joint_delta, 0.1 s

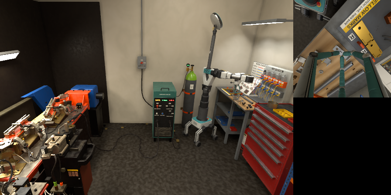R joints 92 76 -96 130 -102 85 -114, 374 -287 920, 13 -7 -99, 97 -19 14, 11, tips 0 -17 198, 8 5 197, -8 4 197. Torso joints 362. Base. Camera -2081 -1892 1830, 43 83 -36, 89 -46 0

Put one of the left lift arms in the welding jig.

R486622506477568497496511t500498501i508504502m492504502 B500500500
